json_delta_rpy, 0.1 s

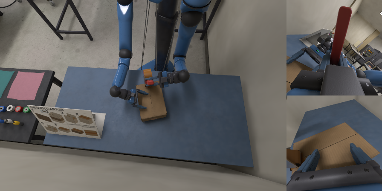R 534 149 127, -29 79 -54, 94 34 -1, 94. L 466 137 292, 60 -80 0, -70 -53 48, 26. Base. Camera 782 330 1067, -28 -21 -94, -47 88 -6

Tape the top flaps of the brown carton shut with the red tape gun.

{"right": {"position": {"x": 3.3, "y": -4.2, "z": -0.2}, "rotation": {"roll": -0.2, "pitch": 0.0, "yaw": 1.4}}, "left": {"grip": 0.00}}
